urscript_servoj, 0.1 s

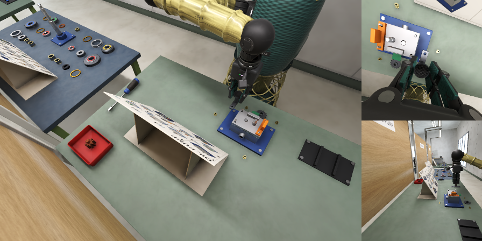R joints 123 33 78 105 -62 -90 -100, 657 -44 156, -1 0 -100, -20 -98 1, 31. Torso joints 407. Base. Camera 1120 -19 674, -44 -29 -85, -43 90 -8
servoj([2.1440, 0.5840, 1.3585, 1.8380, -1.0763, -1.5696, -1.7446])
rq_move(184)
set_torso([0.407])
set_base([0.000, 0.000, 0.0000])

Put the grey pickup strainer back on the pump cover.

servoj([2.1303, 0.5202, 1.3551, 1.7397, -1.0830, -1.5704, -1.7763])
rq_move(255)
set_base([0.000, 0.000, -0.0002])
